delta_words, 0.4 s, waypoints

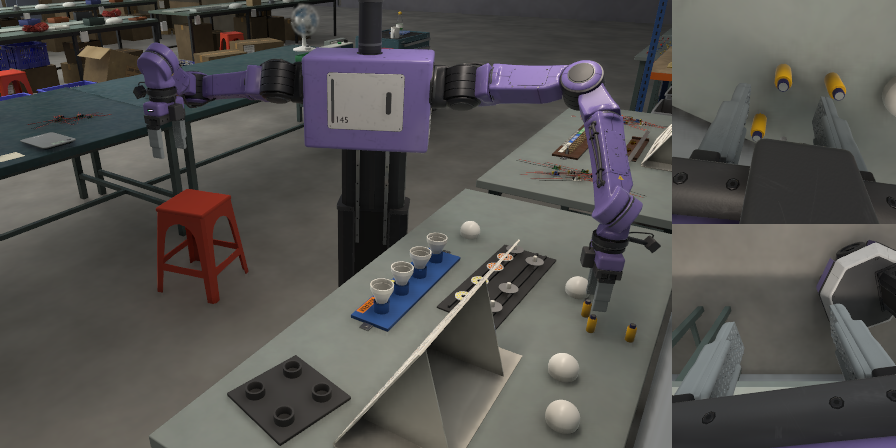R -422 443 1369, 0 100 0, 41 0 91, 75. L 560 681 1040, 0 100 0, 21 0 98, 56. Base. Camera 770, 0 43 90, 100 1 0

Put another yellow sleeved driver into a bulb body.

R away 1 tipaway 0 L right 1 down 7 near 1 cw 1 close 28 B500500500
